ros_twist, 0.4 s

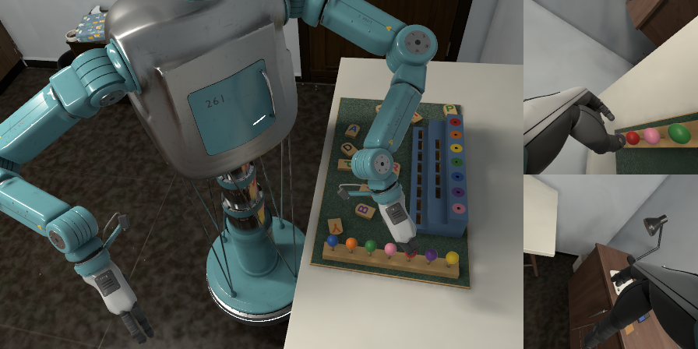R 367 -406 237, 0 0 -100, 100 0 0, 96, tips 15 -12 123, 21 106 124, 4 106 125. L 528 183 146, 8 30 -95, -97 25 0, 19, tips 15 -23 124, 15 -70 125, 6 -44 74. Camera 861 -284 1086, -58 25 -77, 52 84 -12

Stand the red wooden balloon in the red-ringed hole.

right_twist: {linear: {x: 0.000, y: 0.000, z: 0.000}, angular: {x: 0.00, y: 0.00, z: 0.00}}
right_gripper: {position: 0.096}
right_thumb: {thumb_x: 0.000, thumb_y: 0.000, thumb_z: 0.000}
right_index: {index_x: 0.000, index_y: 0.000, index_z: 0.000}
right_middle: {middle_x: 0.000, middle_y: 0.000, middle_z: 0.000}
left_twist: {linear: {x: 0.007, y: 0.035, z: -0.057}, angular: {x: 0.07, y: -0.01, z: -0.03}}
left_gripper: {position: 0.023}
left_thumb: {thumb_x: 0.000, thumb_y: 0.019, thumb_z: 0.002}
left_index: {index_x: 0.000, index_y: -0.017, index_z: 0.002}
left_middle: {middle_x: 0.001, middle_y: 0.000, middle_z: 0.004}
